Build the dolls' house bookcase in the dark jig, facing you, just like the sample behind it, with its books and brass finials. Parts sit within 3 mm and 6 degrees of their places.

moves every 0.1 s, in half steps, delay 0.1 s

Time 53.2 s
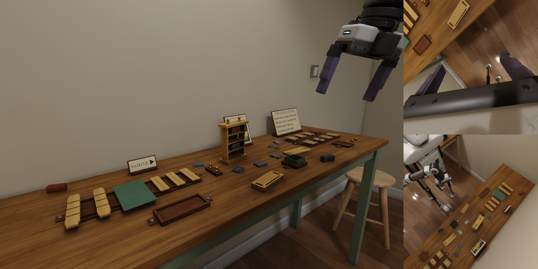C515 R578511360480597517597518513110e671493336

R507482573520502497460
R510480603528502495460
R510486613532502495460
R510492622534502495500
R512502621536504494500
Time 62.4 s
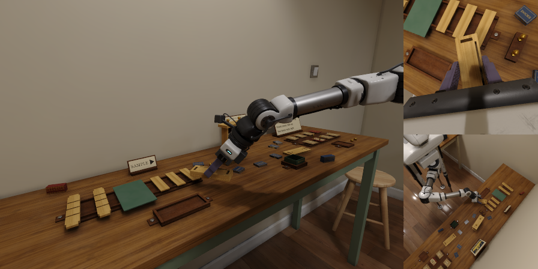C515 R503567391440577522534500594044e627506374

R468498490500458500500
R470498490500458500500
R470498490500458500500
R470498490501458502500
R470498490501458502500
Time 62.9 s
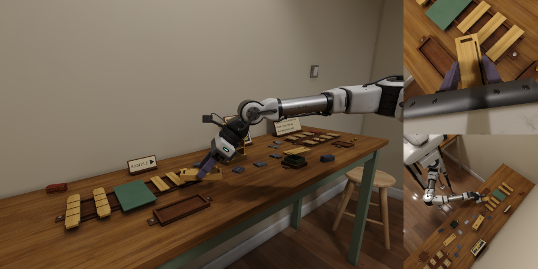C515 R495566389436577499499500600044e622516378

R472498489500458500500
R473498491500458500500
R473500491500458500500
R473504491502460499500
R477516492502466499500
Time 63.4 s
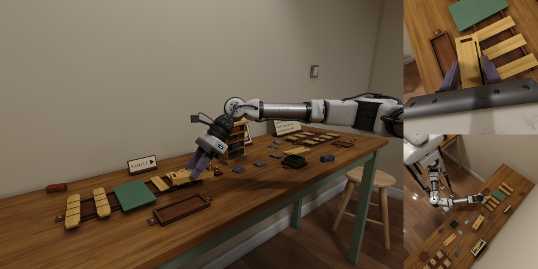C515 R488566386440576476463501593044e611527381

R484528494500474500500
R491524496500486500500
hold
R500500500
R502500499500500500500
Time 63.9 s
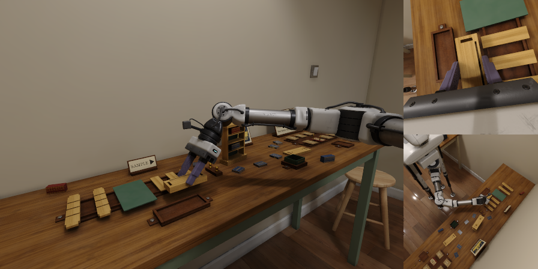C515 R484570385446577465446500584044e603531381

hold
R500500500
hold
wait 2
R499502473504500501500
R496504447509500502500
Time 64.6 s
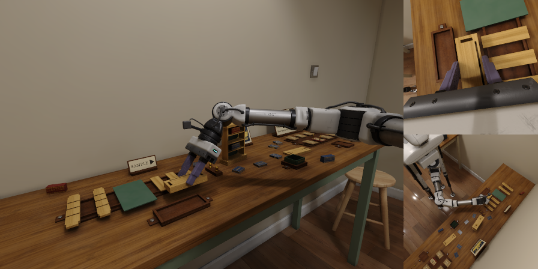C515 R484570385446577465446500584044e603531381

R497504428511500501500
R497504428509500502500
R497504430509500502500
R498506438509500502500
R498510461
